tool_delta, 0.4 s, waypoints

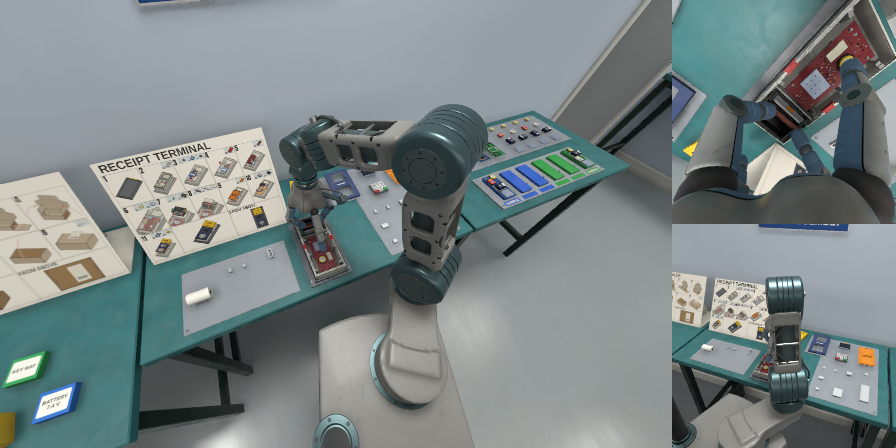R -74 567 427, 0 100 0, -92 0 -39, 36, tips 0 -28 157, 99 0 156, 0 28 157, -99 0 155. Base. Camera 637, 0 81 59, 100 0 0

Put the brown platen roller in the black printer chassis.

R500500502500500500485t500505498i500500500m500493497r500500500 B500500500
